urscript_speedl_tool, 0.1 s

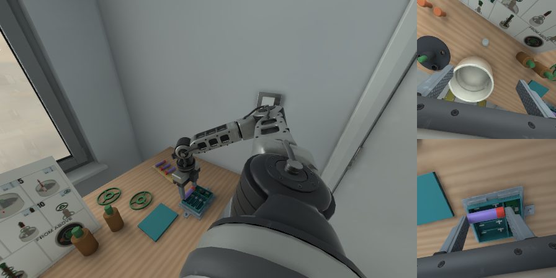R -83 467 413, 0 100 0, 54 0 84, 64. L -421 271 79, 0 100 0, 26 0 97, 110. Base. Camera 1333, 0 48 88, 100 0 0

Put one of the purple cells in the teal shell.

speedl(in_tool([0.004, -0.003, 0.060, 0.00, 0.00, 0.00]), a=5) # right
rq_move(134) # right
speedl(in_tool([0.000, 0.000, 0.000, 0.00, 0.00, 0.00]), a=5) # left
rq_move(0) # left
set_base([0.000, 0.000, 0.00])
